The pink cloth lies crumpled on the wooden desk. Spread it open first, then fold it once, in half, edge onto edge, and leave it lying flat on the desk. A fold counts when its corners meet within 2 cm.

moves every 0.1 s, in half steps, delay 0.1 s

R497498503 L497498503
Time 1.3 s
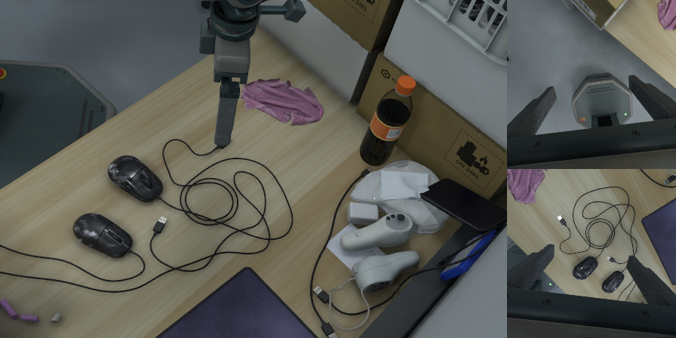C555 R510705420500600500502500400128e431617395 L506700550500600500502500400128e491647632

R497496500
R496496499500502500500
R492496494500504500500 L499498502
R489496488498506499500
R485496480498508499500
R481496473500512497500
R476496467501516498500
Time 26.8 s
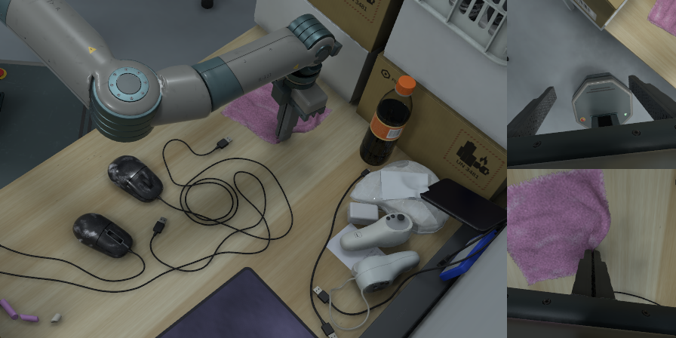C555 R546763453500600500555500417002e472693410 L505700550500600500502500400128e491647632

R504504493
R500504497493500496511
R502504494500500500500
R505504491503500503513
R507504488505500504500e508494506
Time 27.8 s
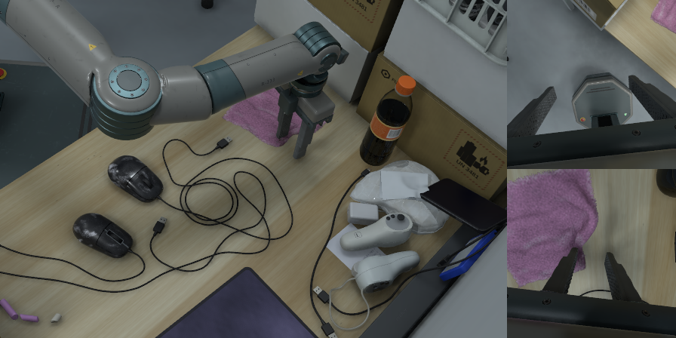C555 R549763448502600499555498417048e472692410 L505700550500600500502500400128e491647632

R506504489
R502504494499500502500
hold
hold
hold
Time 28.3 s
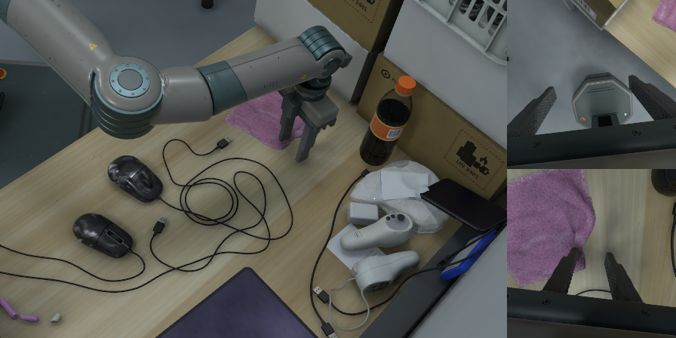C555 R551763446501600499555499417048e473691410 L505700550500600500502500400128e491647632

R497464503
R494428513498498499516
R486404538500488500500
R475402568500478500528
R467414592502470501500
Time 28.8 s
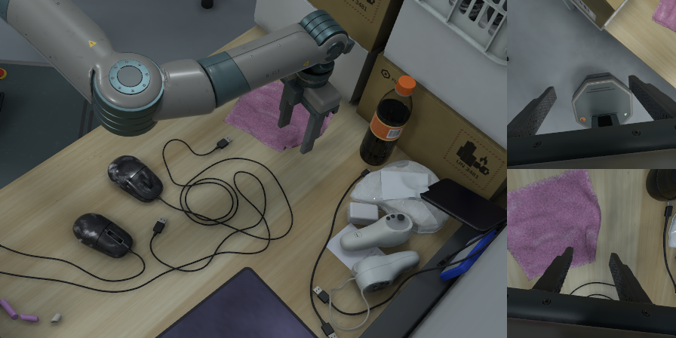C555 R550754449501600499558499418079e473688410 L506700549500600500502500400128e491647632

R463424607502466501536e528474529
R462432611502466501500e533474535
R462436609502466501500e532474534
R471454582500476503500
hold
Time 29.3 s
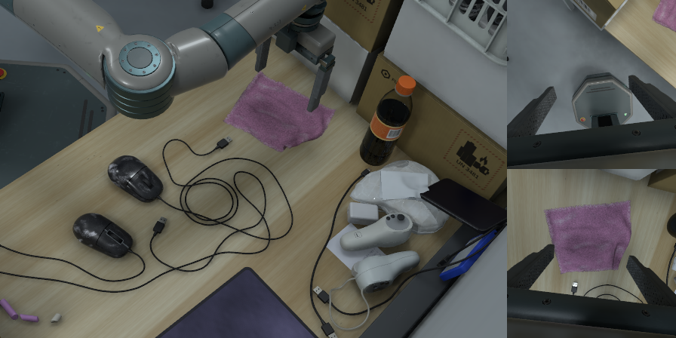C555 R543740469501600500574499433128e477683414 L506700550500600500502500400128e491647632

hold
R495496506500498500500
hold
hold
hold
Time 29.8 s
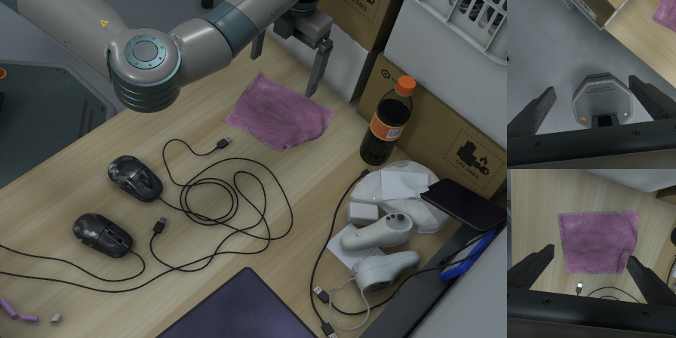C555 R542738472500600500577500436128e479681416 L506700550500600500502500400128e491647632

R508522465498504499460
R520546429497508497460
R529568397495512493460
R531578388495512493476
R526588400495510493500
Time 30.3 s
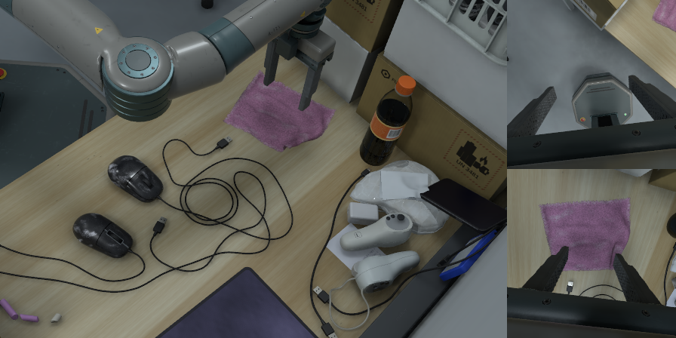C555 R545745462502600498574497433066e477684413 L506700550500600500502500400128e491647632

R520592423495508493500
R511586452
R506570477
R502544491e499518504
R497522500498500499488e503506505
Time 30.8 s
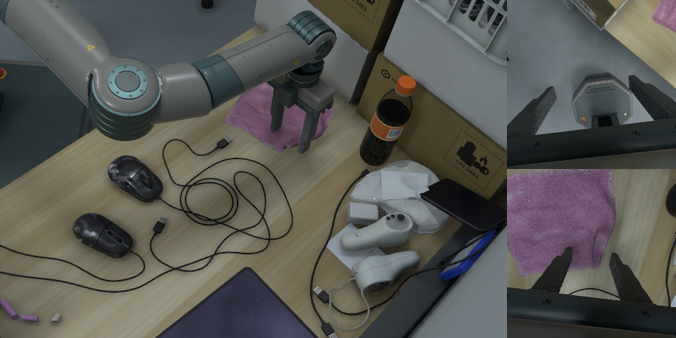C555 R549760450504600496571494430065e472691409 L506700550500600500502500400128e491647632

R495506506
R490498509498500499485
R487498513497500497500
R486498514495500496490
R484498516494500495490
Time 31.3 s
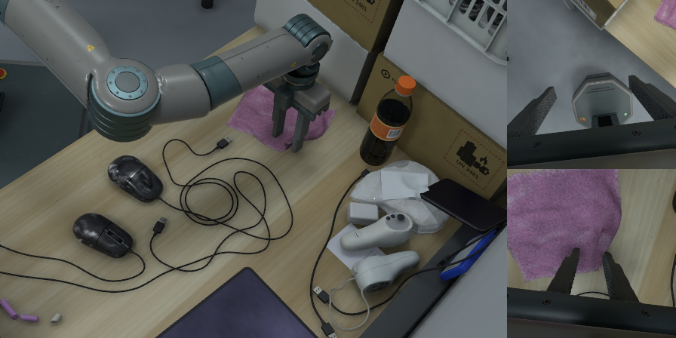C555 R547763451505600495571493430032e472691409 L505700550500600500502500400128e491647632

R484498516494500495490
R484498516494500492490
R486496514492500491496
R488498511494500492500
hold
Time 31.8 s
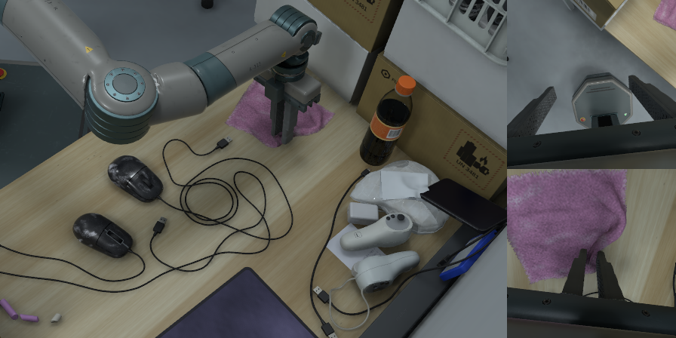C555 R545763453510599490570486430017e471692408 L505700550500600500502500400128e491647632

hold
hold
hold
R497498503505500507506
R494496508513500513537
R486494517517506517500
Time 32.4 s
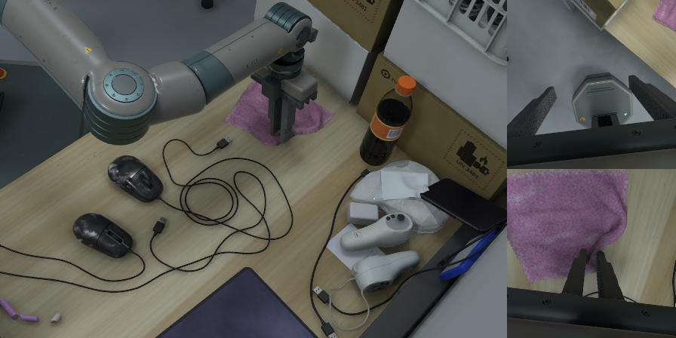C555 R544763454511599490570485430019e470692408 L505700550500600500502500400128e491647632

R477496528519510518537
R471496535513512513500
R468496538506512505500
R474500531498508499500
R483502520495504496488
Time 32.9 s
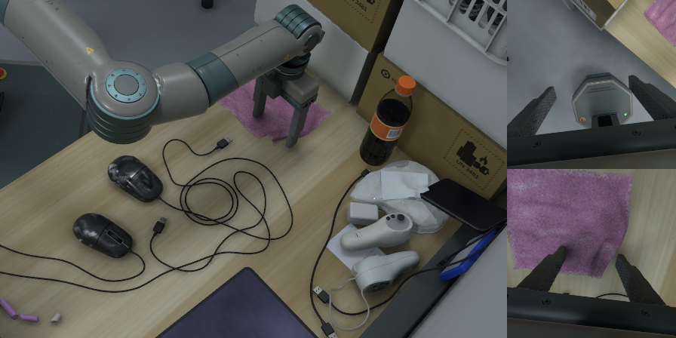C555 R541763458501600499567498426087e471693409 L506700550500600500502500400128e491647632

R487504513
R490502512498500499490
R486500514500500500490
R483500517500500500490
R482500519498500499490
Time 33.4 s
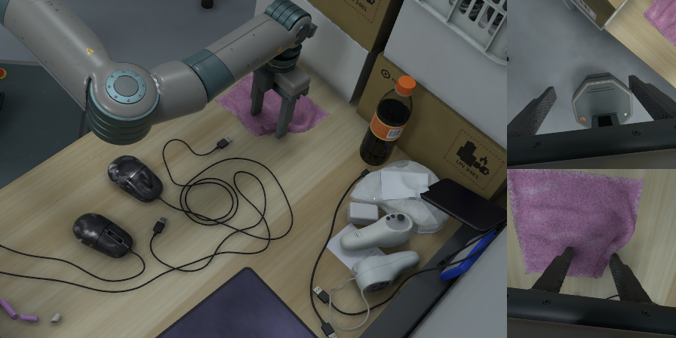C555 R538763461503600497566496425065e471693409 L506700550500600500502500400128e491647632

R483498520497500497490
R483498520495500496490
R483498520495500496490
R483500520492500494490
R482498519492500494490
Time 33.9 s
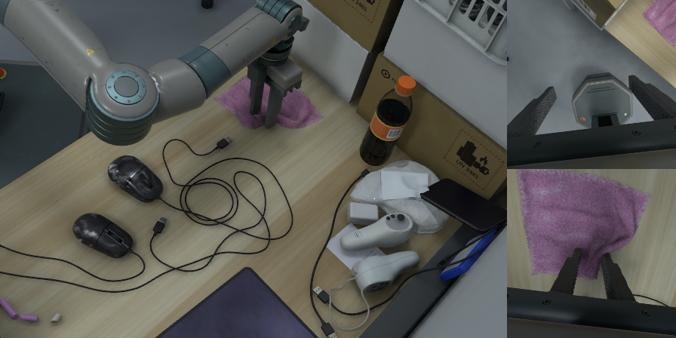C555 R535763465504600495566494425036e471694409 L505700550500600500502500400128e491647632

R486498514494500495490
R491500508495500496490
R496500505
hold
hold
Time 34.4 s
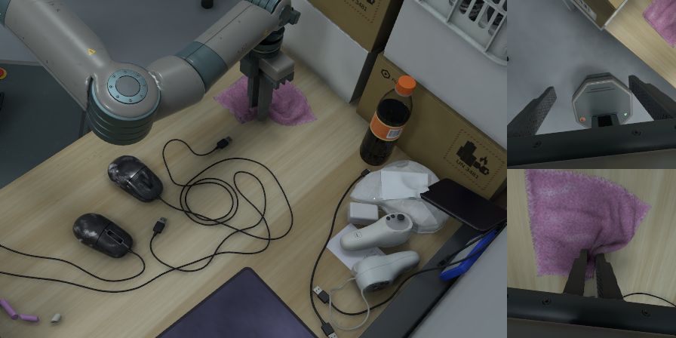C555 R533763467507599492565489425016e471694409 L505700550500600500502500400128e491647632

hold
R497492500500492500508
R494486498498484499500
R489482494500484500500
R488478493502490501500
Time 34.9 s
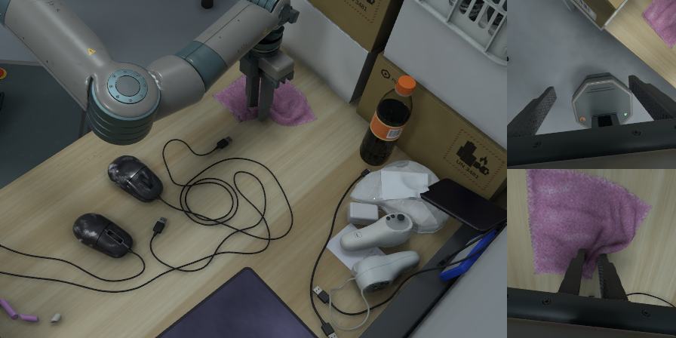C555 R533763467508599491567489427024e471694409 L506700550500600500502500400128e491647632

R489482494
R493488496
hold
hold
hold
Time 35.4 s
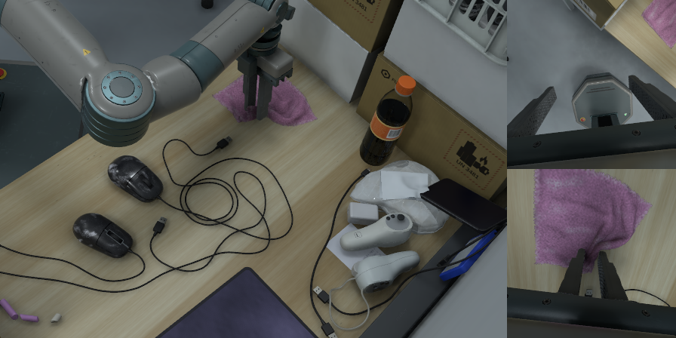C555 R531760466507599492571489430024e470693407 L505700550500600500502500400128e491647632

R497498503500500500490
R499498502500500500490
R499498502500500500497
hold
hold
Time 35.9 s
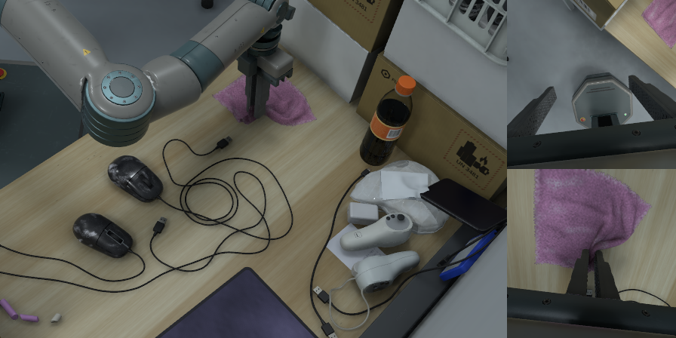C555 R531760466507599493571490430011e470692407 L505700550500600500502500400128e491647632

hold
R499498502500500500495
R499498502500500500495e503492500
Re503492500
hold
hold
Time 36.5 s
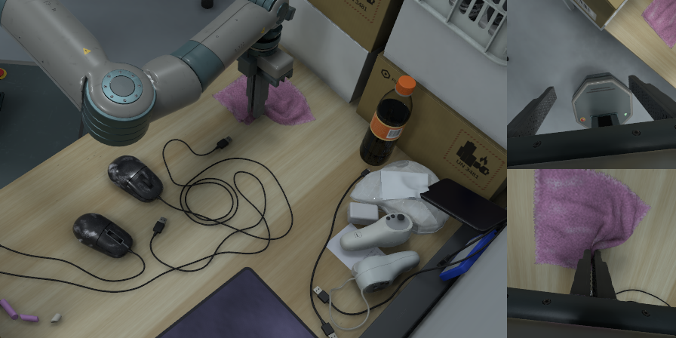C555 R531760466507599493571490430004e470692407 L505700550500600500502500400128e491647632

R497496500
hold
hold
hold
R499498502
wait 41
R500496500
R504488495497500497500
R512474486494500492500
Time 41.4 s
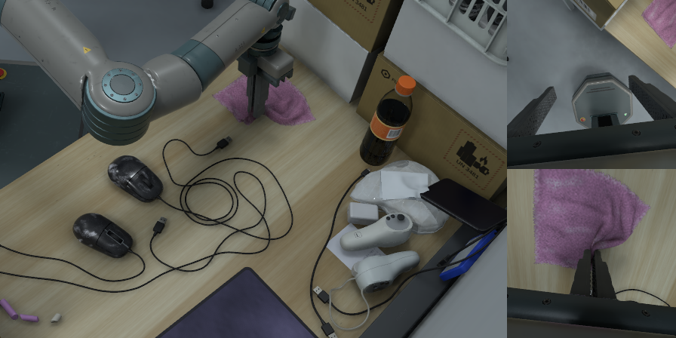C555 R532760465507599493571490430004e470691407 L505700550500600500502500400128e491647632

R522466474487500487500
R535470461484500484500
R544480453481500482500
R548490449480500481500
R546498447480500481500
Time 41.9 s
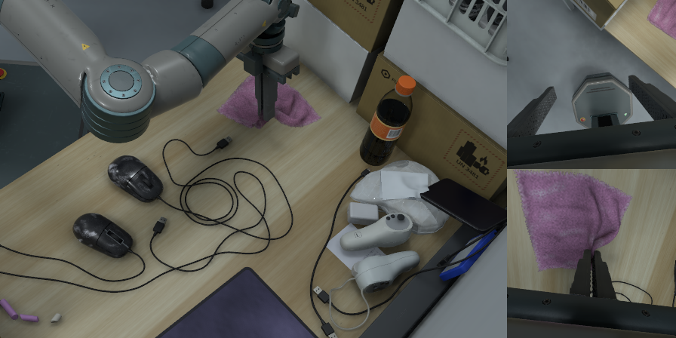C555 R537756459516598484569478431004e470689406 L505700550500600500502500400128e491647632

R544502451481500479500
R536504460483500483500
R522502474489500488500
hold
hold
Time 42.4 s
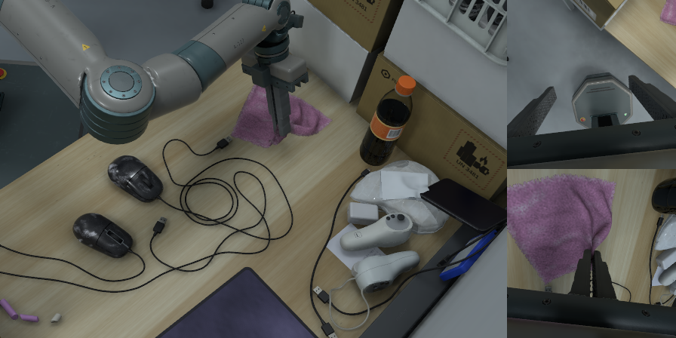C555 R545757451526593474566463434004e470689406 L505700550500600500502500400128e491647632

hold
hold
R499506502502500501500
R497514503506500505500
R495520506509500508500
R492522509511500512500
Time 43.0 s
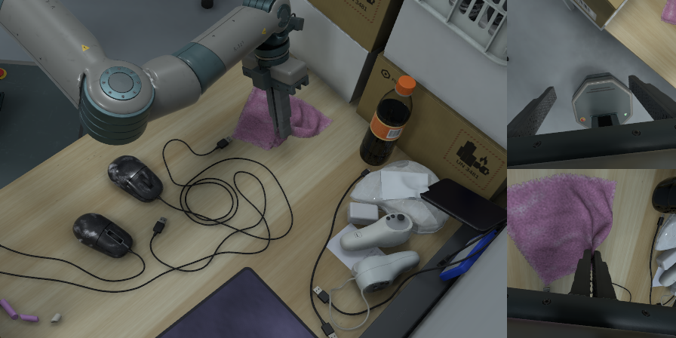C555 R545758451525594475566465434004e469690406 L505700550500600500502500400128e491647632

R488520511514500514500
R487518513516500516500
R486512514516500516500
R486508514516500516520
R488502511513500513500
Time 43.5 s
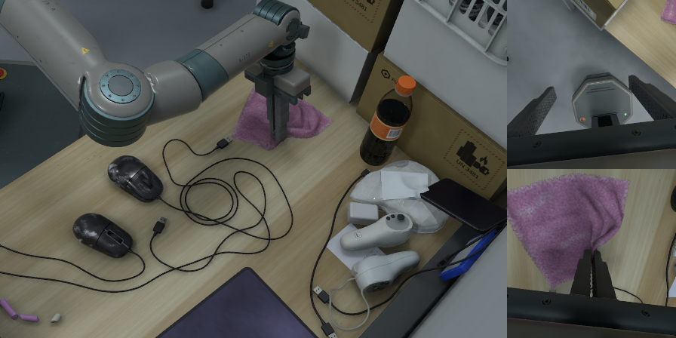C555 R543762452516597484569478431004e469691406 L505700550500600500502500400128e491647632

R490498509511500512500
R494490508511500509500
R492482506509498508500
R483456504508488509500
R467434502506474508500
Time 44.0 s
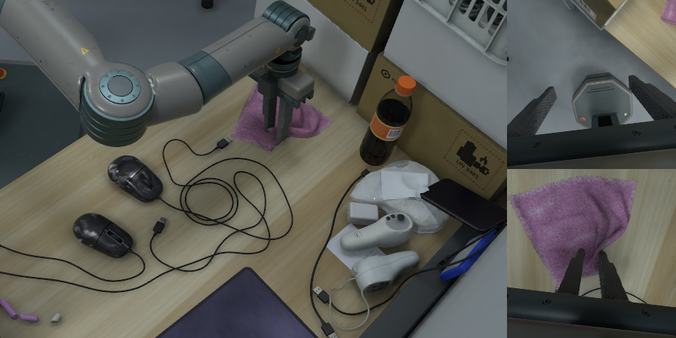C555 R542762454509599491570487430024e469691406 L506700550500600500502500400128e491647632

R443438500507448511500
R423458499508430512500e462476461
R432480498507438511500e469484469
R456492500
hold
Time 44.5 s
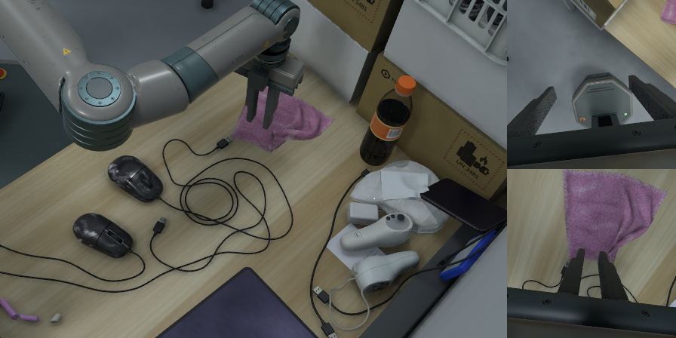C555 R531753453504600498590496457024e464686400 L505700550500600500502500400128e491647632

hold
hold
hold
R497528500
R497556500
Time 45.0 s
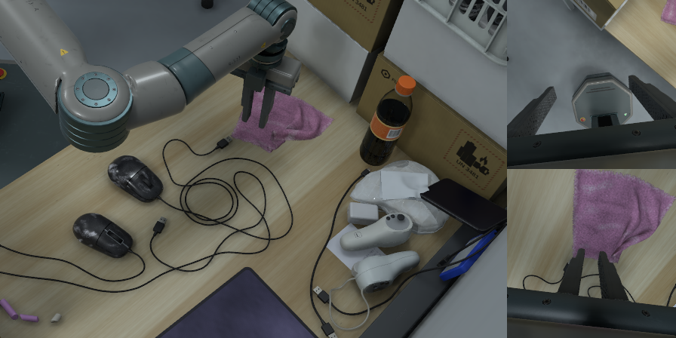C555 R530753454503600499592497461024e463686399 L506700550500600500502500400128e491647632

R497568500
R499556502
R499534502
R499516504498500499512
R496506507500506500500
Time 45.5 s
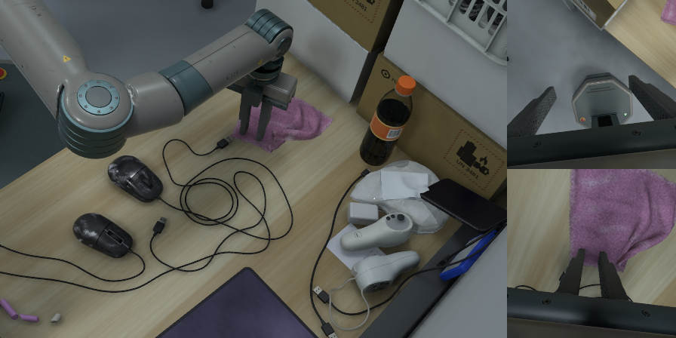C555 R530763453503600499592497461024e462690400 L506700550500600500502500400128e491647632

R495500512500512500520
R494500513502516501500
R494500516502516501519
R492500519500518503500
R488500524500520503520
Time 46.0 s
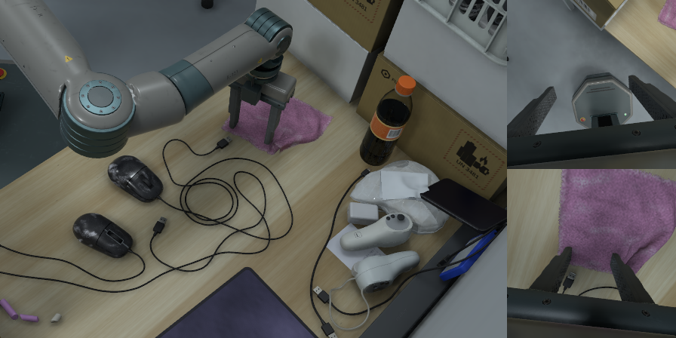C555 R529763455502600499589498454068e463691401 L505700550500600500502500400128e491647632

R487500528500518500500
R487500528500516500519
R487500528500514500500
R485500527500512500520
R484500528500510500500
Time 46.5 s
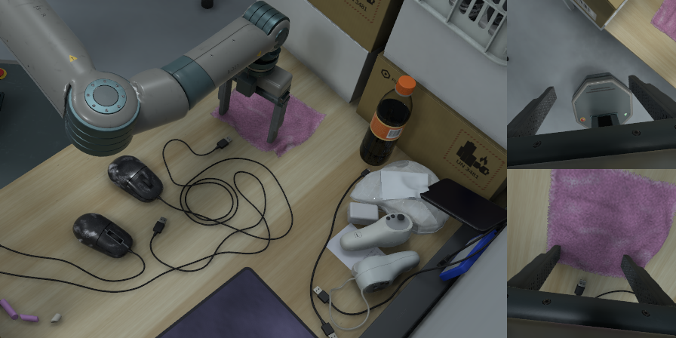C555 R527764460501600499583499445122e464692402 L505700550500600500502500400128e491647632

R485500527
R489500522
hold
R495500506500502500500
hold
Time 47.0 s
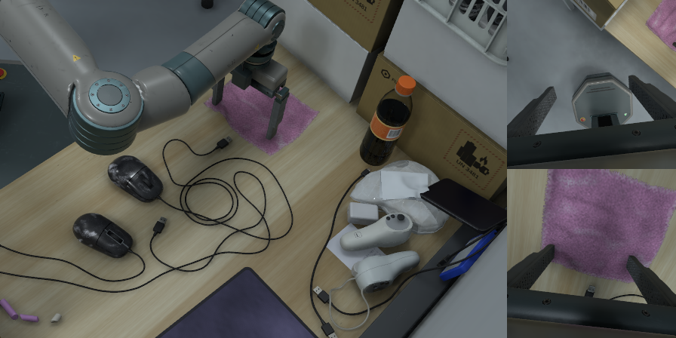C555 R525764464500600500581499442127e466693403 L505700550500600500502500400128e491647632

hold
hold
R500470500e504480498
R507446498e508470499
R536434491498504499500
R567442483498508499460
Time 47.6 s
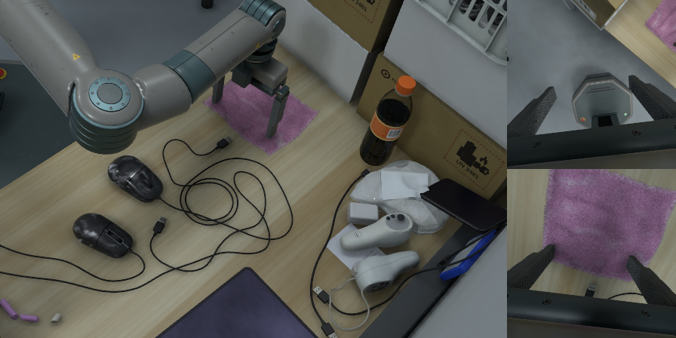C555 R526761464500600500581500441127e466691403 L506700550500600500502500400128e491647632

R596458476500512500460
R611470470500514500460
R618478468500514500460
R612482468500512500460
R583486475498510499467
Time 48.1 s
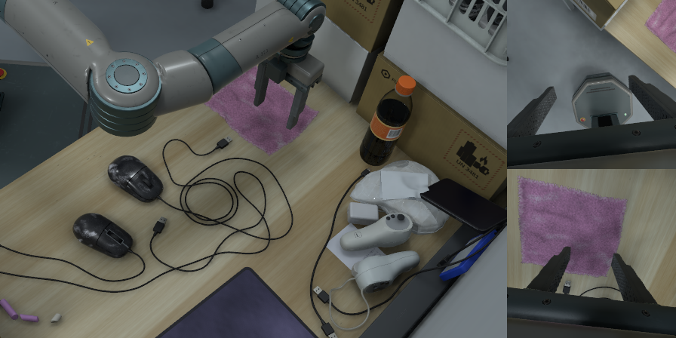C555 R543753459500600500577500436057e473687410 L506700550500600500502500400128e491647632

hold
R518494494
R506496499500500497500
hold
hold
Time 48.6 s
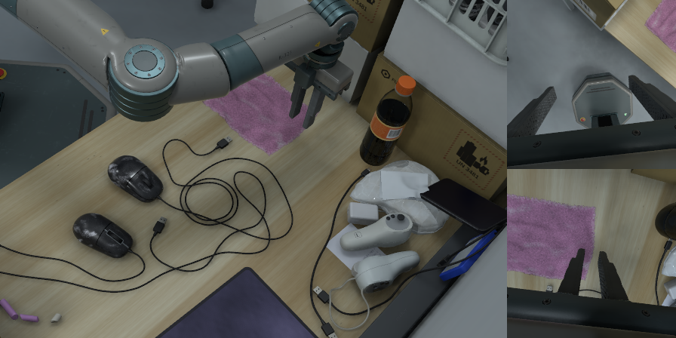C555 R553751456500600500574500433024e478686415 L505700550500600500502500400128e491647632

hold
hold
R500530497
R501560496
R501576496
R503566497e503528513
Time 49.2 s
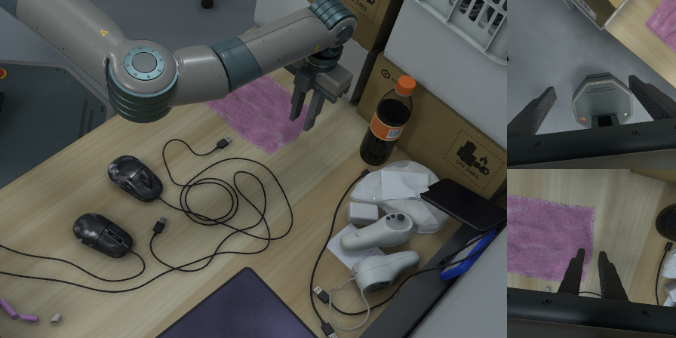C555 R554755455500600500574500433024e478688415 L505700550500600500502500400128e491647632

R500540500
R499520502500502500488
R496506502
R495500503500500500476
R493500505
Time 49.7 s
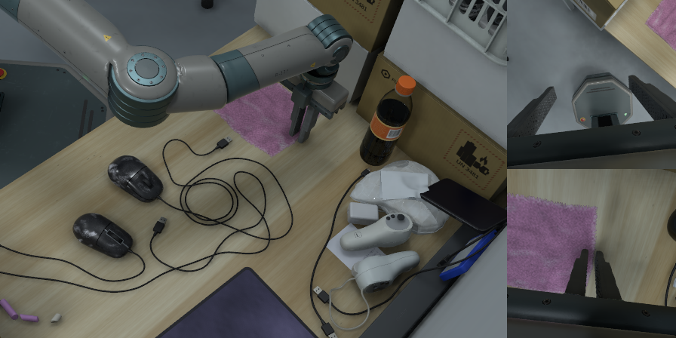C555 R554764455500600500574500433012e478691416 L505700550500600500502500400128e491647632

R492500506
R492500506
R491496508
R486482514506500508500
R478468521516500516500
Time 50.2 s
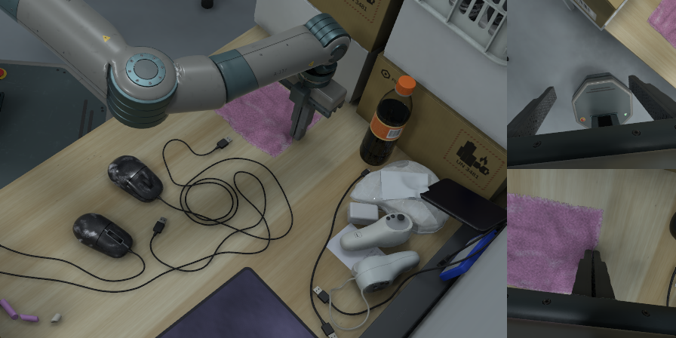C555 R553764456500600500574500433002e478692416 L505700550500600500502500400128e491647632

R462460536527500530500
R445464551536500541500
R431474565544500550500
R423482571547500552500
R421488573538500542500
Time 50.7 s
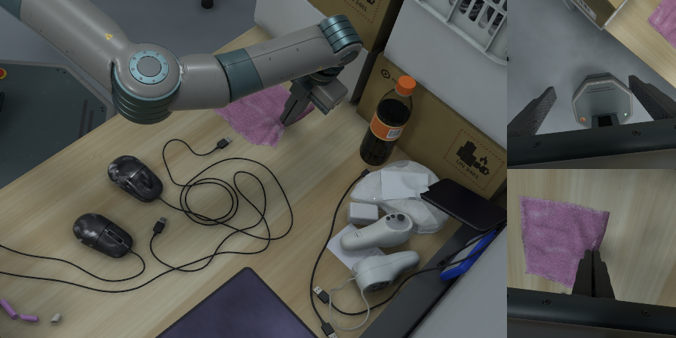C555 R546758462481597517571525435002e479692418 L505700550500600500502500400128e491647632

R424494569527500527500
R427496566e485522487
R428500562e484516482
R434502557
R443506549
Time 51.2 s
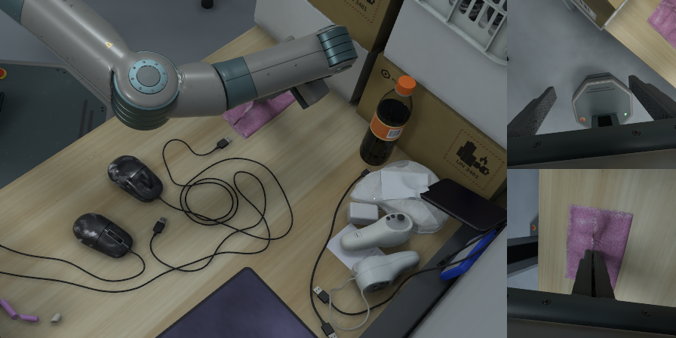C555 R532758475464587533565549441002e478697418 L505700550500600500502500400128e491647632

R461504535
hold
hold
hold
hold
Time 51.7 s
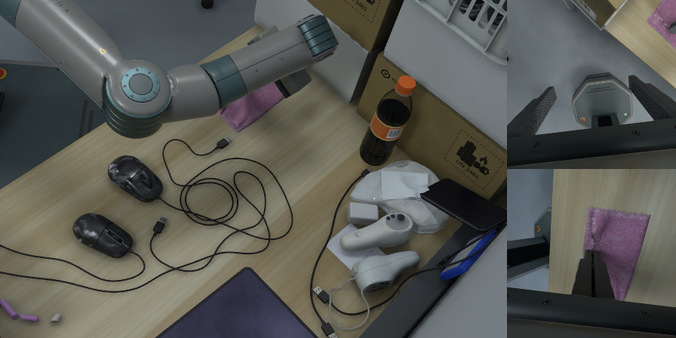C555 R525759482464587533564549441002e476698416 L505700550500600500502500400128e491647632

hold
hold
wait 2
R491508508484500484500
R484516516470500470500
R484514516472500469500
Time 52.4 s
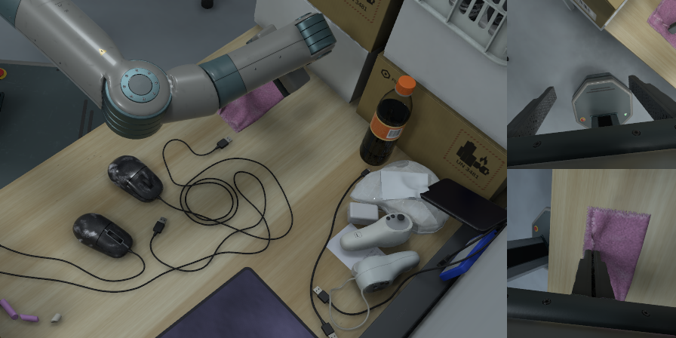C555 R524759482466589531566545440002e475698416 L506700550500600500502500400128e491647632

hold
hold
hold
hold
hold
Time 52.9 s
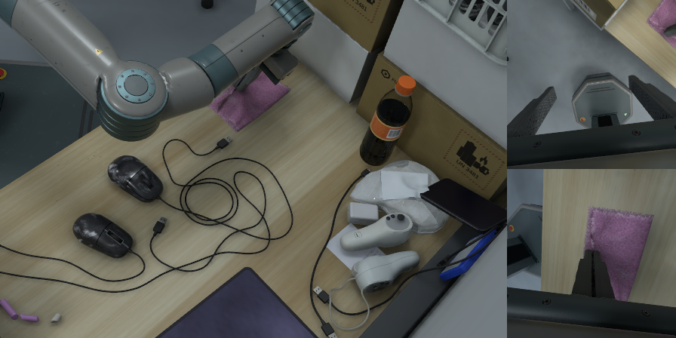C555 R523761484477595521570531436002e474697413 L505700550500600500502500400128e491647632

R496496502500500500522
hold
R496492502
R499482502498500499500
R501444498497500497500
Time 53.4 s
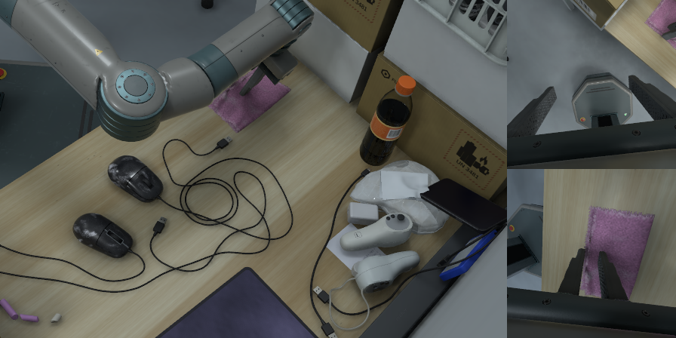C555 R523761484477595521570531436024e474697413 L505700550500600500502500400128e491647632

R505402491494500492540
R516374469476500472540
R527370452457500454540
R523402457461500457540
R515442473473500473535
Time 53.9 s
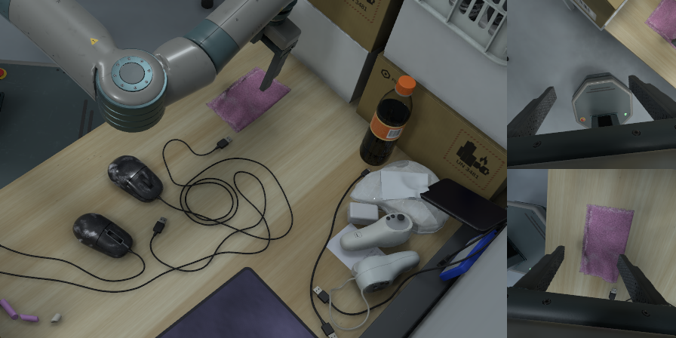C555 R525742479492599508573512433104e474688411 L505700550500600500502500400128e491647632

hold
R503492497495500496500
hold
hold
R480526481502502501460e483510483
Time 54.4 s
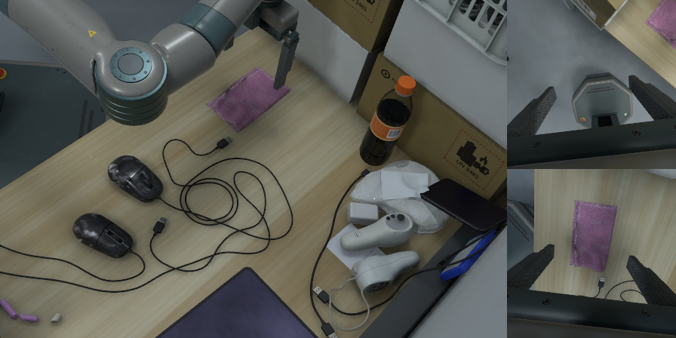C555 R527738476500600500574500432128e475683410 L506700550500600500502500400128e491647632

R465554461505504504460e461522462
R452580442505506507460e443534447
R449588437506506505460e437536445
R458594450505504504460e448538459
R470592467503504503461
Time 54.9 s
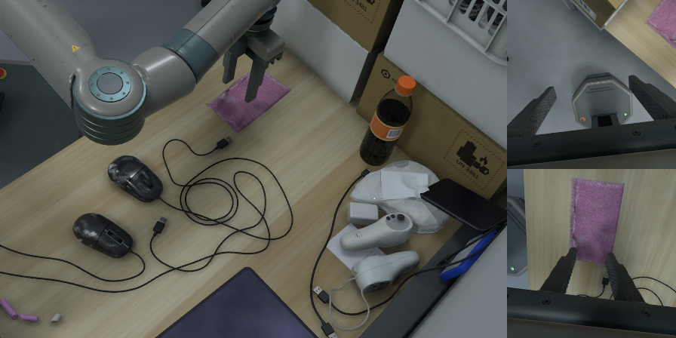C555 R521748469498600502572503431052e467687404 L505700550500600500502500400128e491647632

R484578484
R492560494
R497536497500500500500
R496516502500500500515
R492504506498498499500
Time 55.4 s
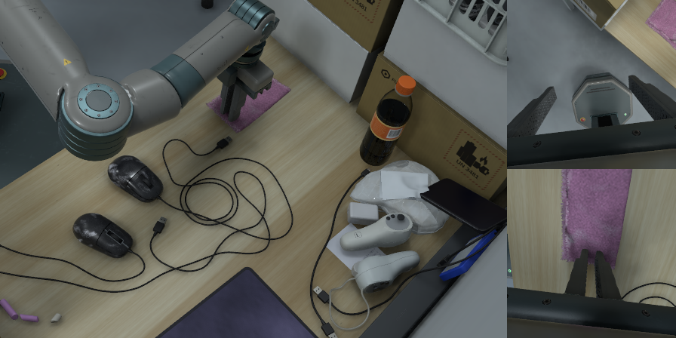C555 R518762465496600504571505429013e462693400 L506700550500600500502500400128e491647632

R487500513497498497515
R484500516495498496500
R483500517495498496515
R480500517
R480500517
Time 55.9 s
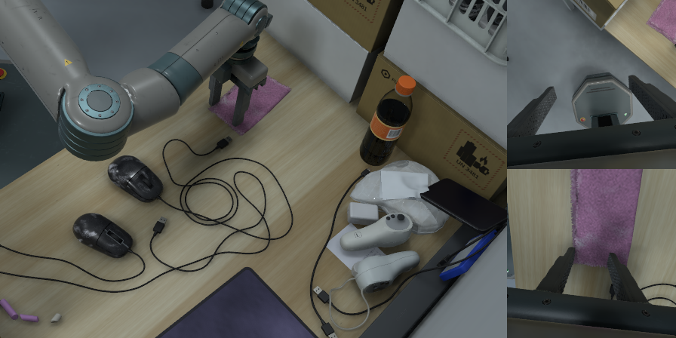C555 R516763467498600502572502430058e462693400 L505700550500600500502500400128e491647632

R484498513
hold
hold
R497498503
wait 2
R502458504
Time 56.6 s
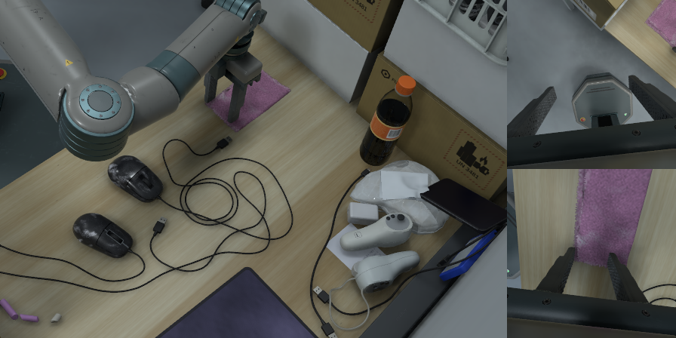C555 R514763468498600501572502430058e462694401 L505700550500600500502500400128e491647632

R506420508500500500525
R526392519500498497500
R545388530498496499540
R565394541497496497540
R572404544497496497515e566452558
